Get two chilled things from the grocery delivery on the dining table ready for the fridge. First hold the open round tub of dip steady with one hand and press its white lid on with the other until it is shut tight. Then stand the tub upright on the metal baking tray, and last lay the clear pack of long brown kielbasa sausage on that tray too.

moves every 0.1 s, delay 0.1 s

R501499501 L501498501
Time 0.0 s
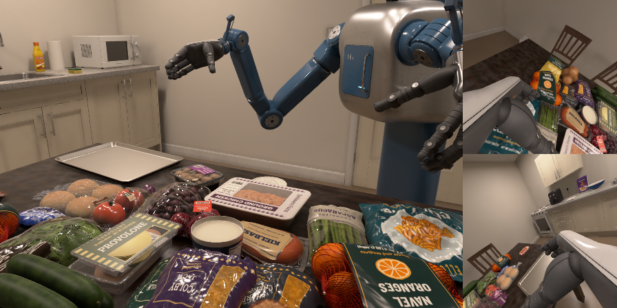C518 R462530594482548414402498519137t521485675i530648677m506649678r482650673l460647646e546594691 L586547430423563511478458588136t521515675i530352677m506351678r482350673l460353646e722554459

R501497501 L501496501
R501491502e500492499 L501491501e499491499
R501483502e500484500 L501484501e500483499
R501475502e499477499 L501476502e499476498
R501472502e496475498 L501471502e497475496
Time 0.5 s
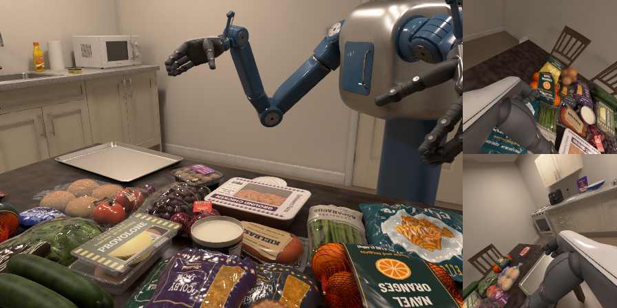C518 R462526594482548414402498519137t521485675i530648677m506649678r482650673l460647646e546591691 L586542429423563511478458588136t521515675i530352677m506351678r482350673l460353646e722551459

R500472501e496475498 L500470501e496475496
R500475501e498476499 L500474501e498475497
R500478501e500478500 L501477501e500476499
R501478502e501479500 L501478501e500477500
R501477502e501478499 L501477501e499477499
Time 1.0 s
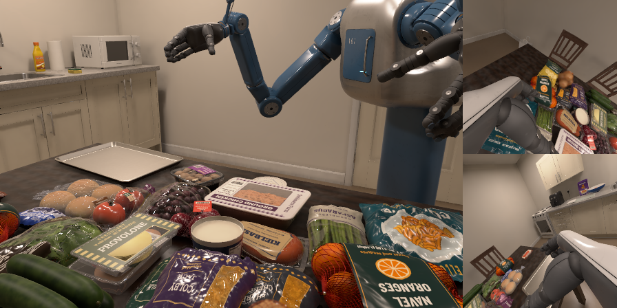C518 R462513594482548414402498519137t521485675i530648677m506649678r482650673l460647646e545579691 L586529430423563511478458588136t521515675i530352677m506351678r482350673l460353646e721539458

R501476501e500477499 L501476502e499476499
R501476501e500477499 L501475502e499475499
R501477502e501478500 L501476501e500476499
R501481502e503480500 L501480501e501477501
R501488501e504486500 L501487501e502483501
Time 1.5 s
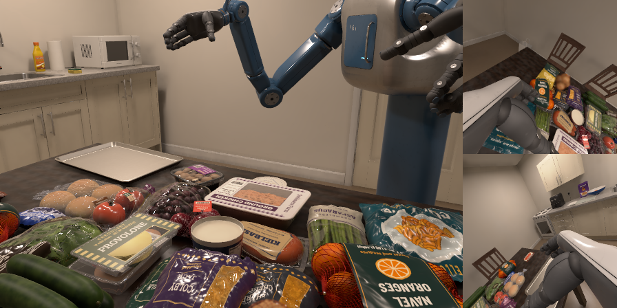C518 R462502594482548414402498519137t521485675i530648677m506649678r482650673l460647646e545568691 L586518430423563511478458588136t521515675i530352677m506351678r482350673l460353646e722528459

R501495501
hold
hold
hold
L501498502
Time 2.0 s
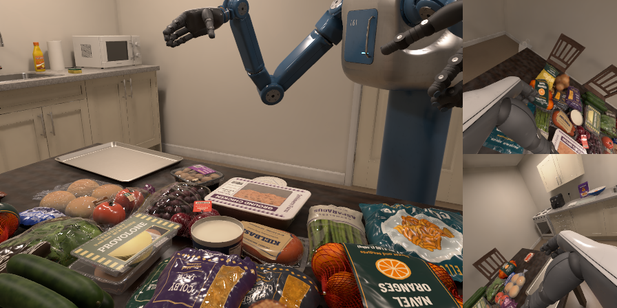C518 R462500594482549414402498519137t521485675i530648677m506649678r482650673l460647646e546564691 L586517429423563511478458588136t521515675i530352677m506351678r482350673l460353646e722524459

hold
Lr500501500
Li502500500m501500500r500526501l501508504
Li503500500m502500500r501568485l504544508
Li503500500m503500500r503588443l509584484
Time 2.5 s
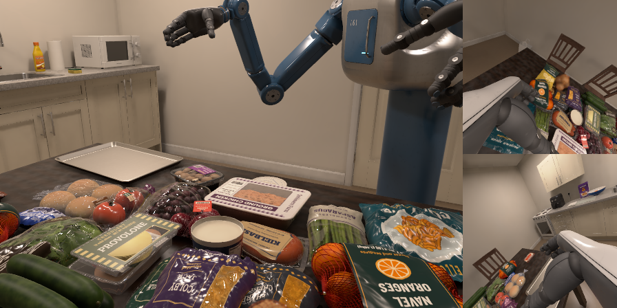C518 R462500594482549414402498519137t521485675i530648677m506649678r482650673l460647646e546564691 L586517430423563511478458588136t521515675i531352677m506351678r482366674l461358648e722524459

Lr503562428l509581444
Lr502524446l506543436
Lr501502474l502508455
Ll501499487
Lr501500493l501500497
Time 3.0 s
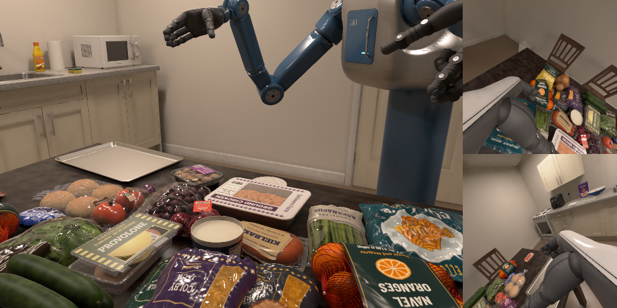C518 R462500594482548414402498519137t521485675i530648677m506649678r482650673l460647646e546564691 L586517430423563511478458588136t521516675i533352677m509351678r486443598l470445588e722524459

Lr500500497l500500497e495506499
Ll500500498e490513500
Ll500500498e486518500
Le485518500
Le485518500
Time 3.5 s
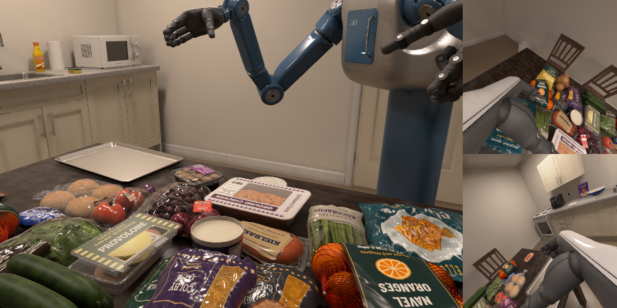C518 R462500594482549414402498519137t521485675i530648677m506649678r482650673l460647646e546564691 L586516430423563511478458588136t521516675i533352677m509351678r486443594l470445586e719529460

Le485518501
L501498501e484517501
Le483517501
Le483517501
Le482517502
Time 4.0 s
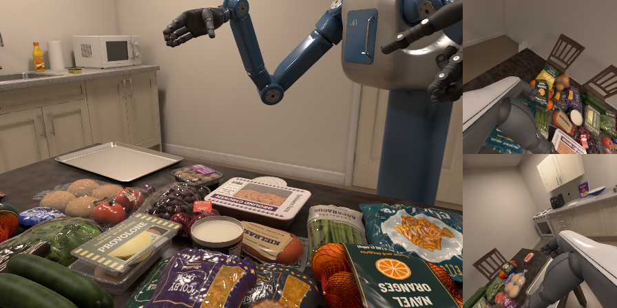C518 R462500594482549414402498519137t521485675i530648677m506649678r482650673l460647646e546564691 L586517430423563511478458588136t521516675i533352677m509351678r486443594l470445585e712538461

Le481517502
Le481517502
Le481517502
Le480516502
Le479516503
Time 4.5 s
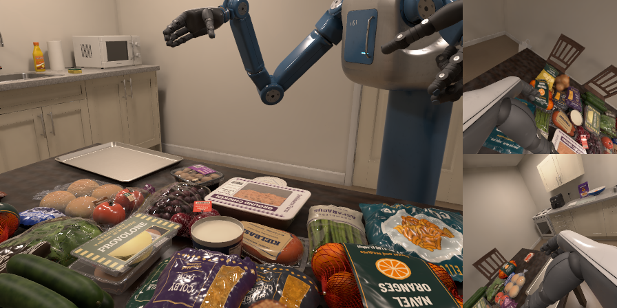C518 R462500594482549414402498519137t521485675i530648677m506649678r482650673l460647646e546564691 L586517430423563511478458588136t521516675i533352677m509351678r486443594l470445585e703547463

Lt500499500i500503501m500501500e479515503
L486506499499497498500t500496501i500507501m500504500e489497492
L466517497497493495500t500496501i500507501m500505500e492477477
L450524496496491492500t500494501m500505500e487461464
L446525496496491492500t500496501i501499500m500501500e476458461
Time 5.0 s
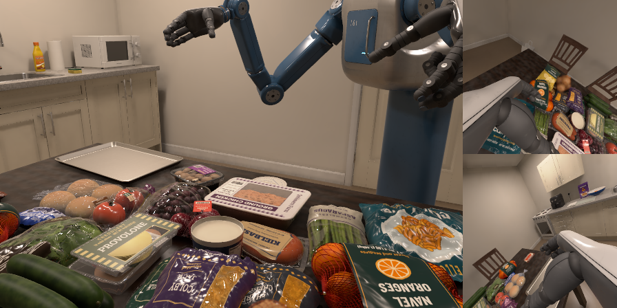C518 R462500594482549414402498519137t521485675i530648677m506649678r482650673l460647646e546564691 L578521428426567505471461587134t521512676i533359678m509355678r486443594l470445585e696549460

L450523496496491493500t500490502i500503501m500503501r500499498l500499498e472458463
R501499502 L457520497496492494500t500499500i500501500m500502500r500499500l500500499e470461468
L462517498497493495500t500496501i500502500m500503500r500500499e469462472
L469514498497494496500t500491502i500504501m500505500r500500497l501500497e473461475
L475512498498495497500t500502500i500499500m500501500r500500501l501500500e479460478
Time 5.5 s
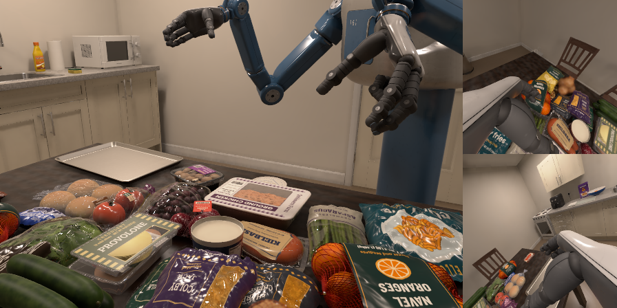C518 R462500594482549414402498519137t521485675i530648677m506649678r482650673l460647646e546564691 L555533425435575491454470584124t521505677i533360678m509359678r486443593l469445584e682529443

R501499501 L479510498498496498500t500504499e478472485
L480509498499497498500i500497499e473491493
L479510498499496497500l500500501e465508499
L475512498499496497500e459516503
L472513498498495497500
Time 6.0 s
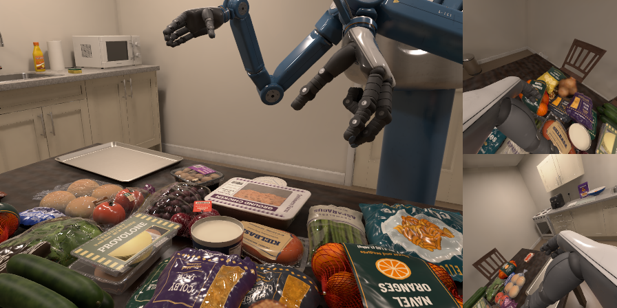C518 R462500594482549414402498519137t521485675i530648677m506649678r482650673l460647646e546564691 L544540423440579484446476581126t521507677i533360678m509360678r486443594l470445585e670519437

L470514498497495496500
L466516498497494496500
L459520497497493495500e439521516
L454523497496492494500e437509514
L455521497496492494500e441494509
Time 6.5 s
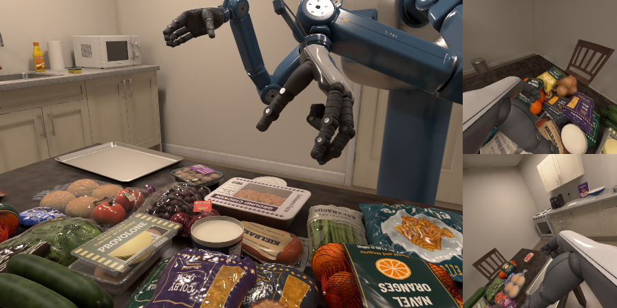C518 R462500594482549414402498519137t521485675i530648677m506649678r482650673l460647646e546564691 L526549420450583476437484576126t521507677i533359678m509360678r486443594l470445585e645530441

L458520497496492495500e445486507
L457521496496492495500e444489512
L455525495496492495500e439498522
L457529494497493495500e443505528
L463532492497494496500e452507528
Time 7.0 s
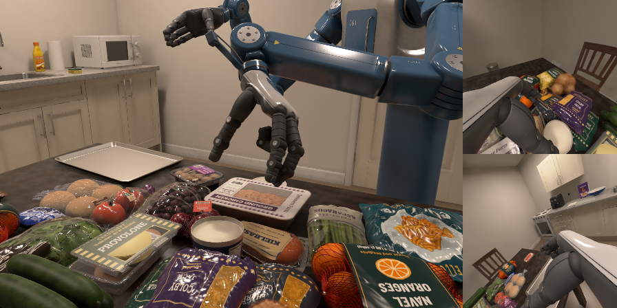C518 R462500594482549414402498519137t521485675i530648677m506649678r482650673l460647646e546564691 L504562417464586465425496566126t521507677i533359678m509360678r486443594l470445585e616526447

L473534490497496498500e465510525
L482536490498498500500e477515522
L492526493
L499512497
hold
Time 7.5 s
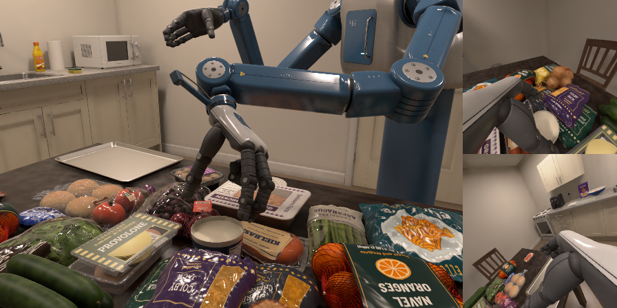C518 R462500594482549414402498519137t521485675i530648677m506649678r482650673l460647646e546564691 L493577412469587461422501563126t521507677i533359678m509360678r486443594l470445585e600531458

L502499501
hold
hold
hold
L502498501
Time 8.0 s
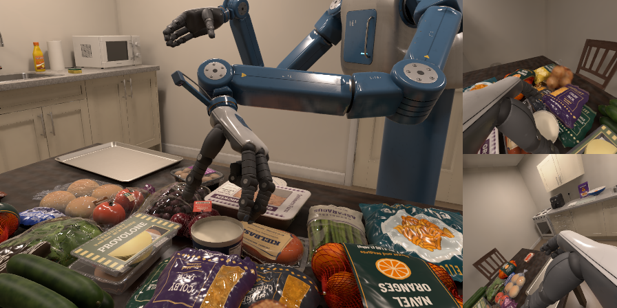C518 R462500594482549414402498519137t521485675i530648677m506649678r482650673l460647646e546564691 L493577412468586461422500563126t521507677i533359678m509360678r486443594l470445585e601531458

hold
hold
hold
L500511502
L499523503
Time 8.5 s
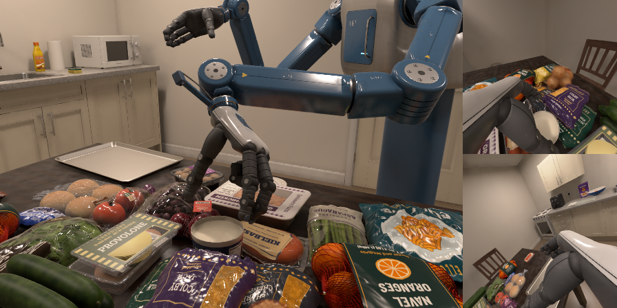C518 R462500594482548414402498519137t521485675i530648677m506649678r482650673l460647646e546564691 L494577412468586461422500563126t521507677i533359678m509360678r486443594l470445585e601531458

L499530503
L499525502
L500520502
L501516502
L501508501
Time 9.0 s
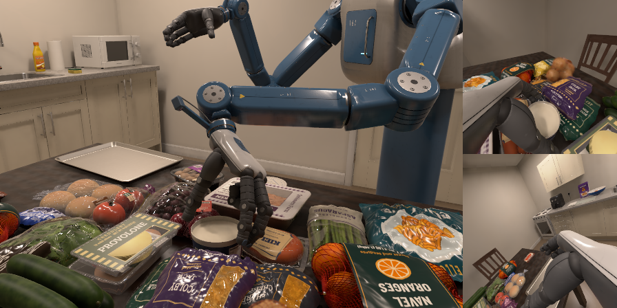C518 R462500594482549414402498519137t521485675i530648677m506649678r482650673l460647646e546564691 L493591412469586461422500563126t521507677i533359678m509360678r486443594l470445585e601536461

hold
hold
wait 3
L501497501
hold
hold
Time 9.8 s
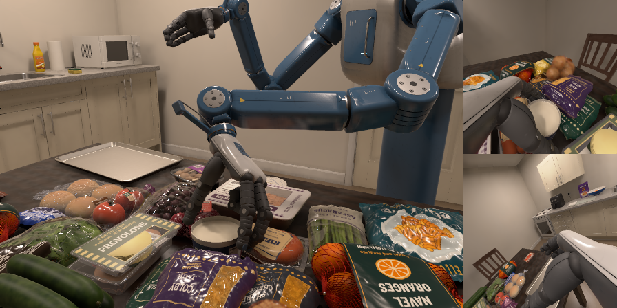C518 R462500594482549414402498519137t521485675i530648677m506649678r482650673l460647646e546564691 L493592413468586461422500563126t521507677i533359678m509360678r486443594l470445585e601537462

hold
Li500501500m500501500
Lt500496500i500504500m500505500
Lt500493500i500508500m500508500
Lt500490500i500510500m500510500
Lt500490500i500510500m500511500
Lt500491500i500510500m500511500
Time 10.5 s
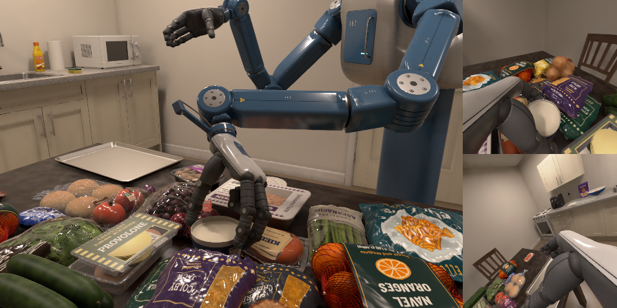C518 R462500594482548414402498519137t521485675i530648677m506649678r482650673l460647646e546564691 L493592413468586461422500563109t522499677i533369678m509369678r486443594l470445585e601537462

Lt500491500i500498500m500499500
Lt500501500i500499500m501500500
Lt500496500i500502500m500503499r500500498l501500498
Lt500489500i500509500m500509499r500500496l501500496
Lt501482500i500511500m500511499r500500496l501499496
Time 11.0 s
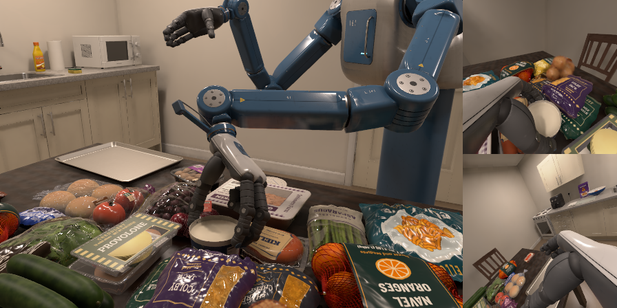C518 R462500594482548414402498519137t521485675i530648677m506649678r482650673l460647646e546564691 L493592413468586461422500563097t522492677i533373678m509374678r486443593l470445584e601537462

Lr500500496l501499496
Lt501481499i499511500m500512499r500500496l501499496
Lr500500496
Lr500499496l500499497
Lr500499496l500499497
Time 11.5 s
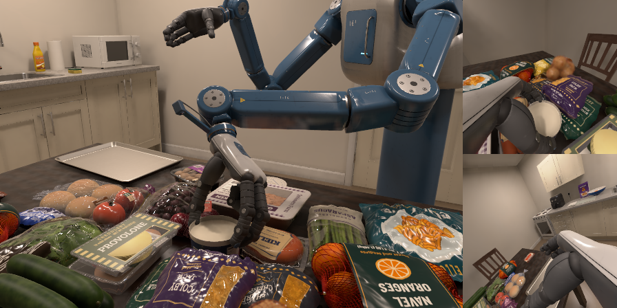C518 R462500594482549414402498519137t521485675i530648677m506649678r482650673l460647646e546564691 L493592412468586461422500563094t522491677i533375678m509376678r486443587l470443578e601537462

hold
Ri501500500r500489502l500498501 Lm500511499r499499496l500499497
Ri502500500m502500500r500447494l502472509
Ri503500500m503500500r502412457l508428497
Rr503424428l510412459 Lr500498498l500499498
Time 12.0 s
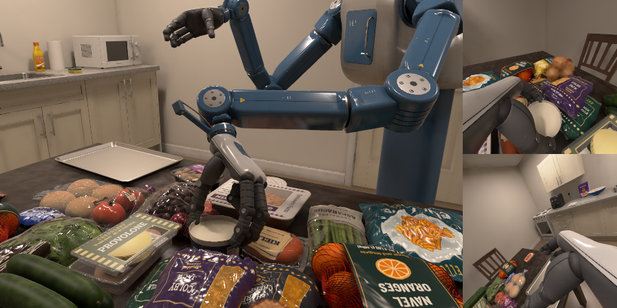C518 R462500594482548414402498519137t521485675i531648677m507649678r482615672l461630653e546564691 L493592412469586461422500563094t522491677i533375678m509376678r486442581l469442573e601537462

Rr502463436l506441434
Ri501500500r501493467l502480446
Rl500500475
Rr501500497l502500496
Rt500503501i500494501m500497500r501501494l501501496 L501487501
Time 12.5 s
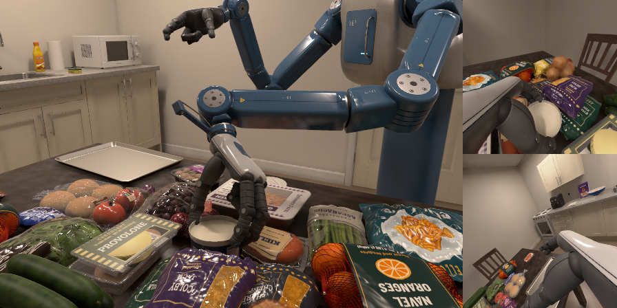C518 R462500594482549414402498519137t521484675i534648677m509649678r485556600l469554588e546564691 L493592412469586461422500563094t521491677i533375678m509376678r486440580l469441572e601537462

Rt500505501i500492501m500495500 L501467502e496487494
L501450502e496481491
Rt500504501m500495500 L501443505500501500500e495480491
Rm500499500r500500499 L500451512500503500500e496486494
Rt500508502i500497501m500497501r500500498l500500498 L498460520500506500500e498490495
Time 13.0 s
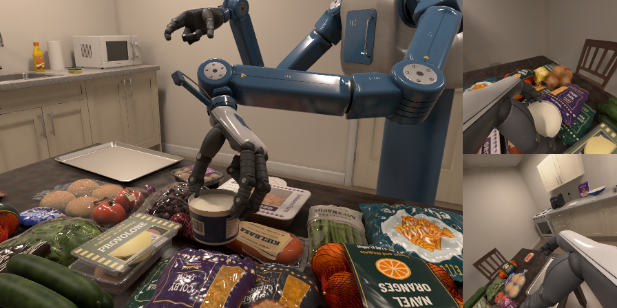C518 R462500594482548414402498519131t522490677i534640678m508643678r486557595l470556585e546564691 L493575414468586461423500564094t521491677i533376678m509376678r486440580l469441572e601532458

Rt500501500i501500500m500499500r500500499l501500500 L496474531500511500500e501496497
Rt500502500i500499500m500498500 L494484542500515500500e504502499
Rt500509502i500495501m500494500r500501497l500500498 L493492550500517500500e505505500
Rt500520503i499490502m500490500r500500496l500500496 L493496554500519500500e504506501
Rt500499500i500501500m501500500r500500501l500500501 L492497556500520500500e503506502
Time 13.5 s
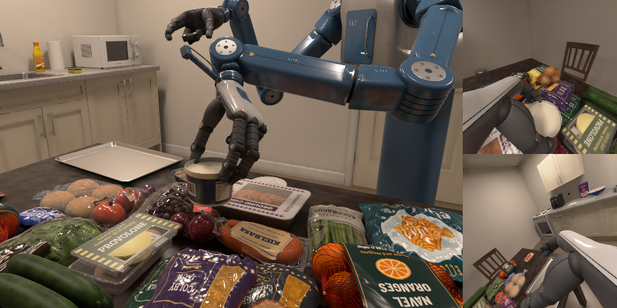C518 R462500594482549414402498519119t522498678i534636679m508638678r486557592l470556583e546564691 L489566432460586469439500579094t521491677i533376678m509376678r486440580l469441572e604530455

Rt500491498i500506499l500500502 L491497557500520500500e501506503
Rt500486497 L491498557501520500500e499505503
Ri500503499l500500501 L491499556501520500500e498505504
L491498556501521500500e498504504
L491498557500521500500e496504505
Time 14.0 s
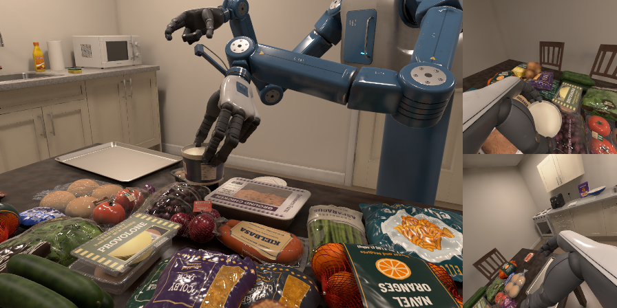C518 R462500594482548414402498519126t521493677i534640678m509640678r486557594l470556585e546564691 L484566460452586484469501595094t521492677i533376678m509376678r486440580l469441572e606533456

R500509497500498500500 L491497556500521500500e495503505
R499527489501494500500 L491497556501520500500e493503506
R497544482502491500500 L490497555501520500500e492503506
R497550480502490500500 L490498556501521500500e492503507
R497550480501491500500 L490498556501521500500t503480500r499499499e491503508
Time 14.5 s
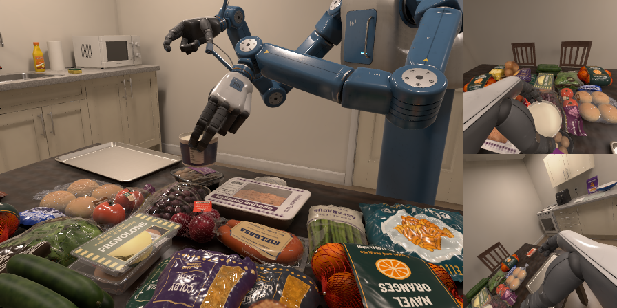C518 R461512589490551414401498510127t522492677i534640678m509640678r486557594l470556585e550567692 L479566489451587500503501600094t521492677i533376678m509376678r486440580l469441572e604534458

R498548480501491500500 L491497556501520501500e490502509
R499549479502490500500 L491499554501519501500e489504510
R497548480502490500500 L491502552501518501500e488504511
R497550480502491500500 L491509549501515500500e488507513
R497550480502491500500 L492517544501511501500e489511516
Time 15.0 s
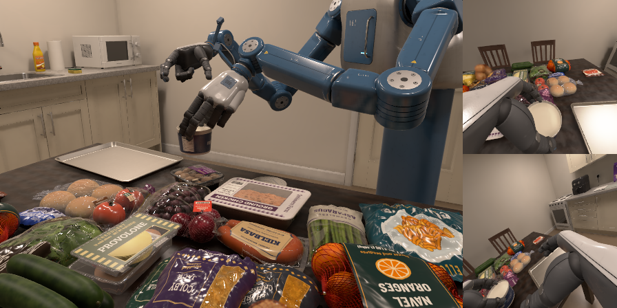C518 R460537578506554416400498492127t522492677i534640678m509640678r486557594l470556585e556572693 L473567516454587517535501594094t522492677i533376678m509376678r485439579l469441572e599536463

R498549479502491500500 L494526538501507501500e491515519
R497549479502491500500 L495534530500504501500e494518519
R497549478502491500500 L497536522e497518517
R497549478502491500500 L499535514e500516513
R497548478502491500500 L500529507501500501500e502512509
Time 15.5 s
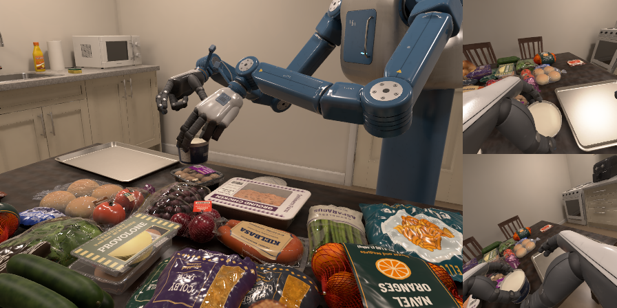C518 R459563568520557420403499475127t522492677i534640678m509640678r486557594l470556585e557573691 L470583532455587521543501590094t522492677i533376678m509376678r485439579l469441572e595543471

R498548478502491500500 L501523503
R499538483502493500500 L501514500
R500519491 L502505500
hold
L502498501t500480499m500510499
